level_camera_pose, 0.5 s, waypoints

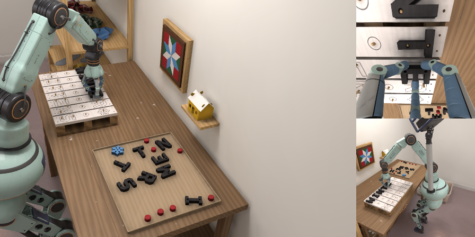R -334 976 1546, 1 100 -5, 100 -1 -7, 39, tips 0 -24 145, 20 10 145, -31 17 147. Base. Camera 1077, 6 58 81, 100 -9 0
R417744636501600495600499493039t500500500i500500500m500500500 B500500500

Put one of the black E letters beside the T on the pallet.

R417746636501600495600499493024t500503498i493502497m514491495
